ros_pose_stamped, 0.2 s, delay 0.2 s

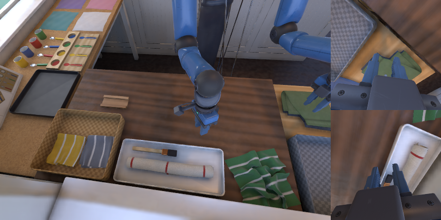R 558 -194 962, 17 0 -99, 94 29 16, 29. L 511 256 957, 14 0 -99, -95 -29 -13, 29. Base. Camera 789 -314 1540, -49 -1 -87, 8 99 -6
right_pose: {position: {x: 0.5582, y: -0.1940, z: 0.9617}, orientation: {x: 0.592, y: 0.801, z: 0.052, w: 0.068}}
right_gripper: {position: 0.0286}
left_pose: {position: {x: 0.5112, y: 0.2556, z: 0.9570}, orientation: {x: -0.802, y: 0.594, z: -0.056, w: 0.041}}
left_gripper: {position: 0.0293}
base: {forward: 0.0000, left: 0.0000, turn_left: 0.000}

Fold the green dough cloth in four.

right_pose: {position: {x: 0.5578, y: -0.1946, z: 0.9618}, orientation: {x: 0.592, y: 0.801, z: 0.052, w: 0.068}}
left_pose: {position: {x: 0.5108, y: 0.2550, z: 0.9574}, orientation: {x: -0.802, y: 0.594, z: -0.056, w: 0.041}}
base: {forward: 0.0030, left: 0.0156, turn_left: 0.016}
